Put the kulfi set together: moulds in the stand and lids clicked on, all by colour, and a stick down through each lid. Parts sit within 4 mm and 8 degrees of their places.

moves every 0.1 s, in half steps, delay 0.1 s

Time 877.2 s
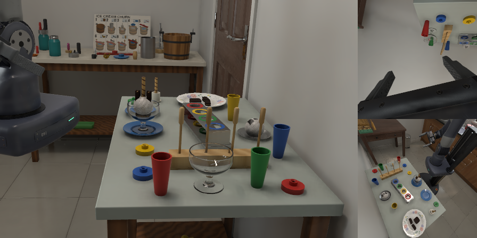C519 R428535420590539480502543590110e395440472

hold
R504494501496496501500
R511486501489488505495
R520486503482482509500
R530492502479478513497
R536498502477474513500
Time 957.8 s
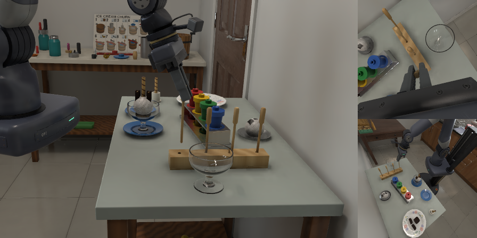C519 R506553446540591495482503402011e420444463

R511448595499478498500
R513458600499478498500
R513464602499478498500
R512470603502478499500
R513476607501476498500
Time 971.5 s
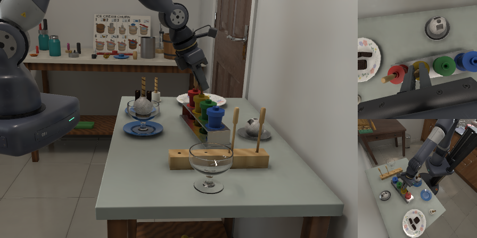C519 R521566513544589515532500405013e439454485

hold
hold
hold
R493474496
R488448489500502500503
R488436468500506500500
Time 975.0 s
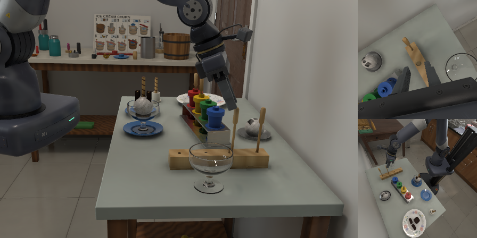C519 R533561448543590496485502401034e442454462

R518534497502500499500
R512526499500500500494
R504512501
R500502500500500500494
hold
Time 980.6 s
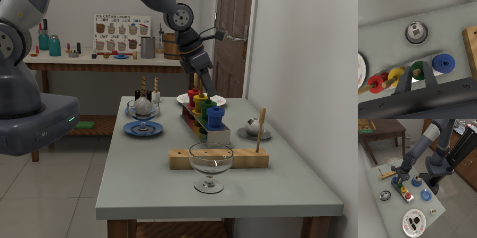C519 R525566497545589509521500402028e441454479

hold
R493474498
R490450493
R493438475500506500503
R505442455501512502506
R524458433501514502500
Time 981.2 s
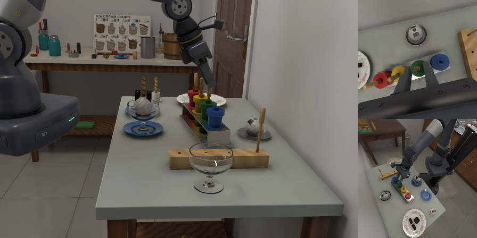C519 R524557495545589508519500402031e435450478

R536480418501516502500
R542494410501518502500
R544502410500518500500
R546506409500516500500
R545510414498516501500
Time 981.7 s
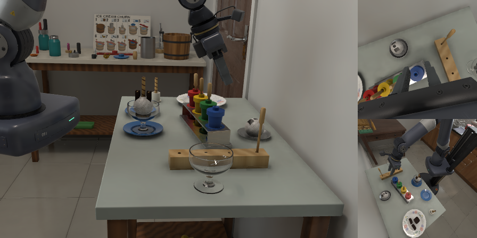C519 R534552473545589502503501400034e438451470

R543512421498516501500
R539514428500516500500
R530514447500512500500
R521512467500508500500
R510506485
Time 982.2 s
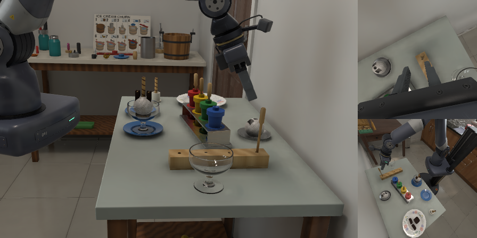C519 R545556453543590496490500401034e448458463

hold
hold
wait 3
R496498501
hold
hold
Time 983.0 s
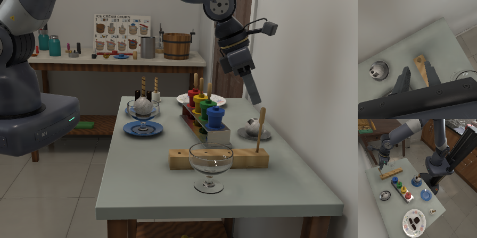C519 R546557451543590495488500401034e449459463

hold
R509514495502500499500
R518530491504500499500
R522540489504500501500
R523540493504500499494
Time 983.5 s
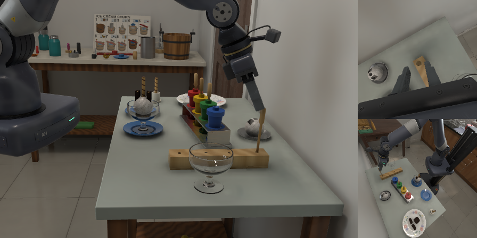C519 R549561450543590497488502401034e452462462

R518534497
R510524499
R504512499500500500494
R500502500
R498498499500500500494
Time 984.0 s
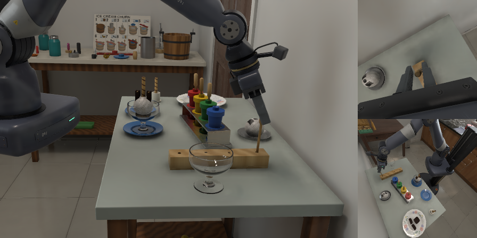C519 R553569449543590498488503401022e458467461

hold
R498498499500500500494
hold
R498492501500500500496
R499468498
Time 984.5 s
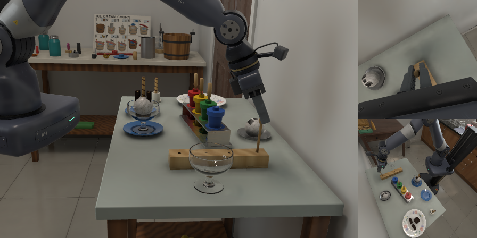C519 R553568449543590498488503401011e459468460

R500440500
R494422508499498498500
R485416521499494498500
R467424543498488499500
R448436565498486499500
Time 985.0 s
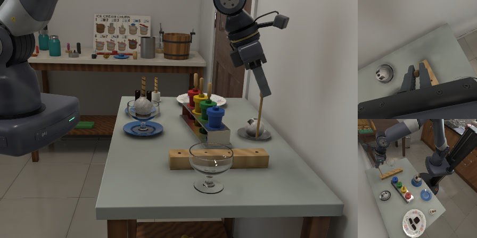C519 R551551453544590499491503400011e452461462

R440448578499486498500
R439456583499486498500
R440468580498486499500
R443476575498488499500
R455488559500490500500
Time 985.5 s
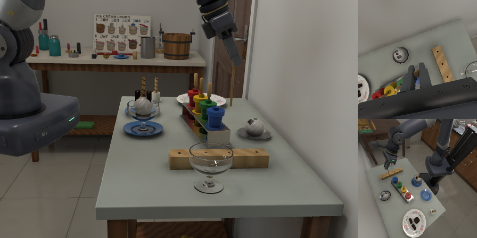C519 R536539475546589502505500400011e434450470

R470498538500492500500
R484502517
hold
hold
hold
hold
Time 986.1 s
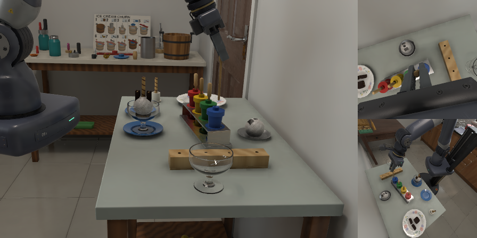C519 R530538482546589504509500400011e429447473

hold
R499500498
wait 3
R490502495
R483508492
R488512493
R494514495
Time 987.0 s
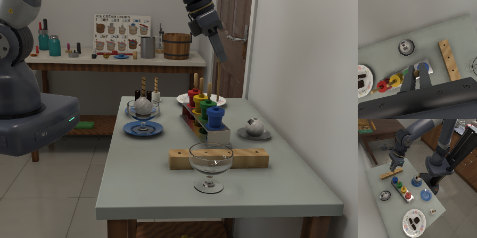C519 R529539481546589504509500400011e428447472

R499520498
R499528498
R498544499
R498560499
R499570498
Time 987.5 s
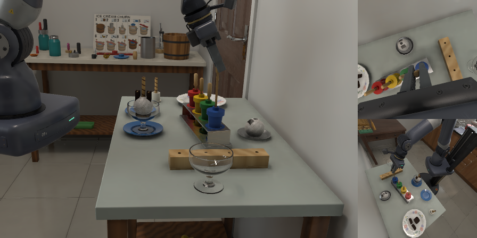C519 R528547481546589504509500400011e431448473

R499574498
R499562498
R498544499
R498524499
R498512499
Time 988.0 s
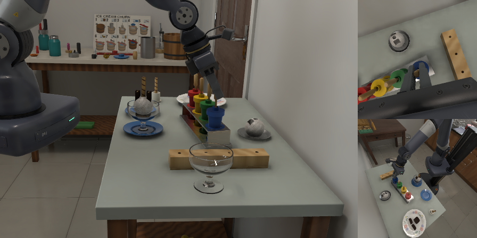C519 R529564481546589504509500400011e441453473

hold
hold
hold
R498498499500500500517
hold
hold
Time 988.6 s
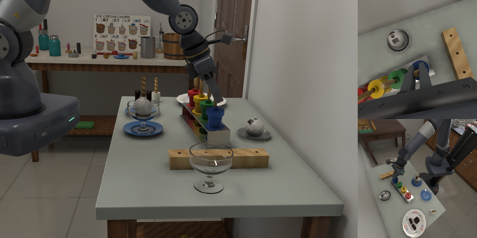C519 R529566481546589504509500400012e442454473

hold
hold
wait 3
R494478500
R487454498500500500518
R479432498
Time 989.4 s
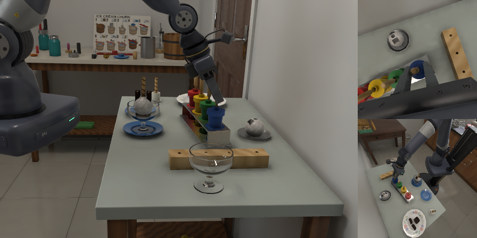C519 R528564481546589504509500400028e441453473

R474420497500500500536
R474420495
R476428497500500500527
R482446497
R487464498
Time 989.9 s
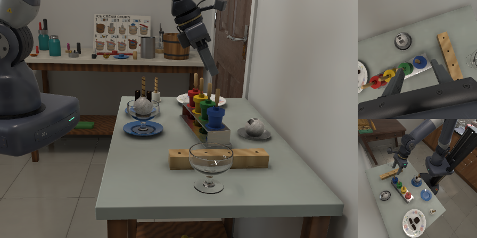C519 R522545480546589504509500400066e425446472

R493482498
R498494499
hold
hold
hold
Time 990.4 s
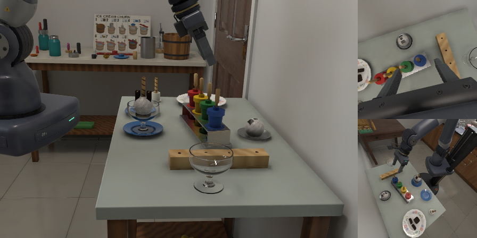C519 R521540480546589504509500400075e421444472

hold
hold
hold
hold
hold
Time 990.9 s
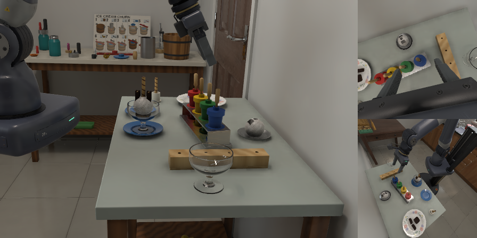C519 R521540480546589504509500400075e421444472

done
